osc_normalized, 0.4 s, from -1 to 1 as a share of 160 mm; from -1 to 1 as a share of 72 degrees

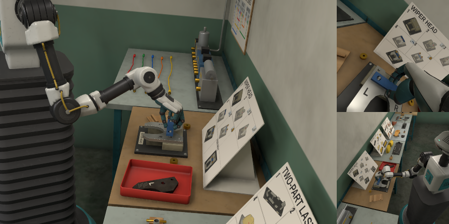R 458 -353 81, 1 -1 -100, 88 -47 1, 20, tips 14 28 124, 23 63 125, 5 63 125, -10 43 56, -22 42 51. Base. Camera -197 -1526 764, 43 80 -42, 89 -44 9

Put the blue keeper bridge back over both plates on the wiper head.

[-0.001, 0.003, -0.079, 0.000, 0.000, 0.000, 0.90, 0.000, 0.000, 0.000, 0.000, 0.000, 0.000, 0.000, 0.000, 0.000, 0.000, 0.000, 0.000, 0.000, 0.000, 0.000, 0.000, 0.000, 0.000]
